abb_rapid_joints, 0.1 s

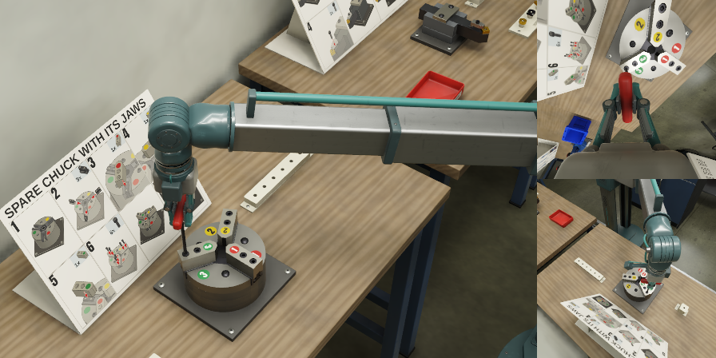R joints 49 97 241 241 0 -97 -81, 668 -701 236, 0 0 -100, -53 85 0, 14. Torso joints 687. Base. Camera 1376 56 1390, -55 -43 -72, -61 79 -1
MoveAbsJ [48.6,96.5,240.7,240.7,-0.1,-96.6,-80.6], vmax, fine, tool0;
g_MoveTo 13.7;
Set_torso [687.0];
Set_base [0.0,0.0,0.0];

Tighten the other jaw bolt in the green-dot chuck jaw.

MoveAbsJ [48.6,96.5,240.5,240.5,-0.2,-96.4,-118.8], vmax, fine, tool0;
g_MoveTo 0.0;
